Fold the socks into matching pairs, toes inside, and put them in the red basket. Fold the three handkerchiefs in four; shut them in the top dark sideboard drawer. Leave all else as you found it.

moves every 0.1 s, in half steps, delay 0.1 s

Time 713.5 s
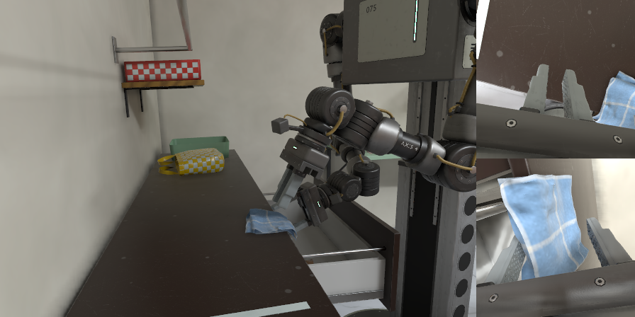C512 R525592461411534470466406495072e595553539 L520563408453588494479496598018e614548421

R500474500
R500470500
R502468501e493498501
hold
hold
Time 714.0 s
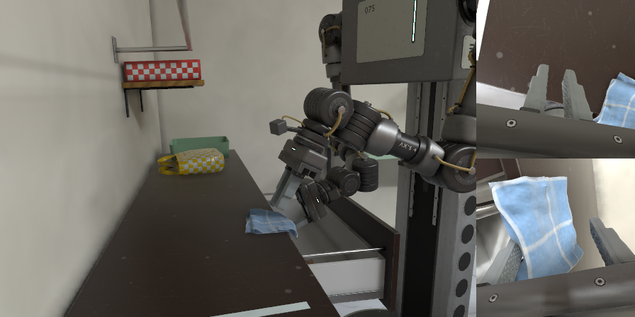C512 R524591461412536470464407494078e594553540 L519563408454588494479496598018e614548421

hold
R504468500499502506504
hold
hold
R504470500498502508490
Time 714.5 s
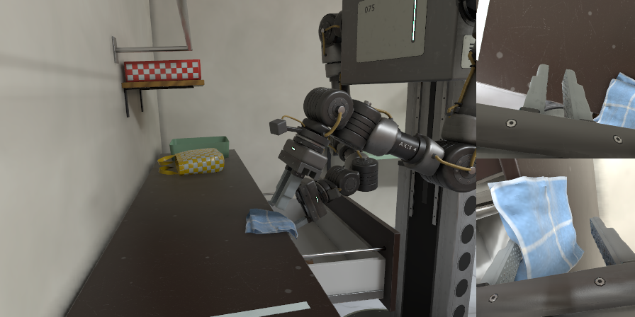C512 R524591461412537470463407495079e594553540 L519563408454588494479496598018e614548421

hold
hold
hold
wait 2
R504466502498500508504
hold
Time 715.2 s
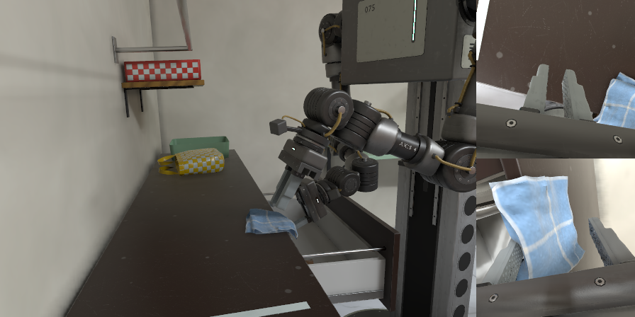C512 R524591461412537470463407495076e594553540 L519563408454588494479496598018e614548421

hold
hold
R504468500498502508504
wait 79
R504474500
R504482500
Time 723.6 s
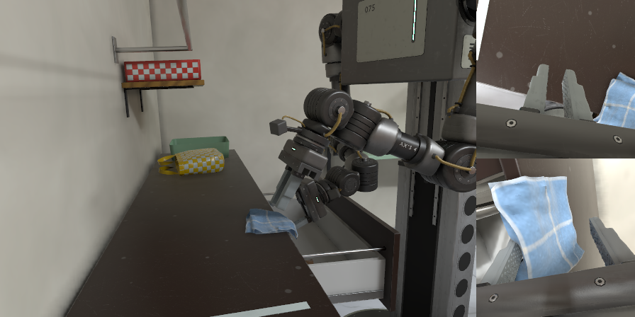C512 R524591461412536470463407495077e594553540 L519563408454588494479496598018e614548421

R504490500
R503500499
R502508501
R502514501502500501510
R506516501
